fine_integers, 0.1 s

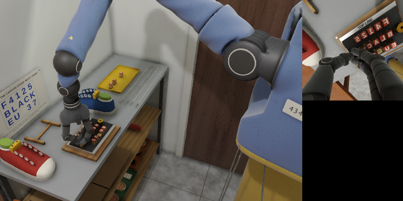R 416 -717 888, 0 0 -100, -94 35 0, 0, tips 0 -8 176, 15 5 177, -15 5 177. Base. Camera 856 -39 1670, -64 -47 -60, -61 80 2
41603,-71742,88839,17915,-25794,-2,0,0,-786,17550,1517,497,17673,-1517,549,17680,0,0,0

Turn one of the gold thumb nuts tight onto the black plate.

41490,-71900,88373,11653,-29159,-27,0,0,-723,17535,1517,612,17734,-1517,606,17740,3,0,2
